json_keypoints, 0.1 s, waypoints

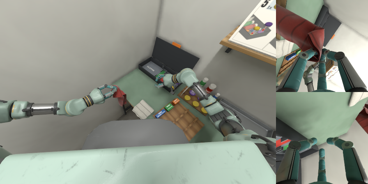R 560 -183 906, 40 53 -75, 4 80 59, 32, tips 0 -24 146, 20 12 146, -21 12 147. L 457 126 998, 62 -75 -24, 74 46 48, 0, tips 0 6 147, 8 -7 148, -5 -3 147. Base. Head -3 56. Camera 96 -3 1493, 55 -3 -83, -5 -100 0
{"right": {"points": [512.2, -246.8, 995.1, 559.4, -203.9, 890.3, 561.5, -162.3, 921.0], "thumb": [0.0, -24.0, 146.5], "index": [20.4, 11.8, 146.3], "middle": [-21.0, 11.7, 146.6]}, "left": {"points": [382.5, 216.0, 1027.3, 464.3, 131.0, 1003.1, 449.4, 121.8, 993.4], "thumb": [0.0, 5.8, 146.9], "index": [8.4, -7.1, 148.1], "middle": [-5.1, -2.6, 147.1]}, "base": [0.0, 0.0, 0.000], "head": [-0.053, 0.979]}

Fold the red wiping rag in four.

{"right": {"points": [512.1, -247.0, 995.1, 559.4, -204.2, 890.2, 561.4, -162.2, 921.3], "thumb": [0.0, -24.4, 147.0], "index": [20.6, 11.8, 146.3], "middle": [-21.1, 11.8, 146.6]}, "left": {"points": [382.9, 216.7, 1028.6, 479.5, 140.8, 1014.3, 435.2, 113.2, 985.5], "thumb": [0.0, -22.0, 126.5], "index": [-26.7, 15.0, 115.6], "middle": [27.3, 15.6, 115.7]}, "base": [-0.1, -0.4, -0.001], "head": [-0.044, 0.979]}
